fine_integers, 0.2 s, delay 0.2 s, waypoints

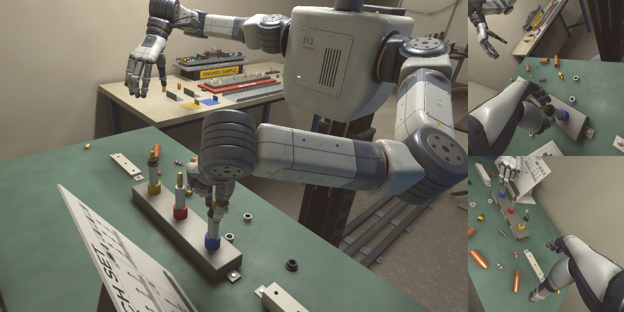R 465 -302 231, 0 0 -100, 86 50 0, 96, tips 15 -12 123, 21 106 124, 4 106 125, -13 107 122, -28 104 102. L 575 128 131, 1 -6 -100, 50 87 -5, 30, tips 15 -24 124, 24 -69 125, 6 -69 126, -10 -41 62, -22 -39 57. Base. Camera 879 488 502, -60 -64 -48, -75 66 7
46504,-30195,23078,-15634,-27230,-2,9600,1501,-1209,12305,2109,10570,12422,397,10638,12530,-1253,10677,12160,-2814,10443,10218,57486,12797,13138,8053,30144,-831,2983,1472,-2433,12434,2386,-6909,12516,585,-6923,12556,-1033,-4060,6193,-2168,-3871,5689,0,0,0

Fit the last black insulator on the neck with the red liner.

46483,-30184,23088,-15694,-27205,0,9600,1492,-1200,12307,2112,10562,12425,393,10631,12533,-1256,10666,12164,-2815,10434,10224,57490,12795,13146,8050,30182,-785,3044,1495,-2450,12433,2388,-6909,12523,584,-6910,12560,-1033,-4056,6436,-2067,-3867,5961,44,-58,-1
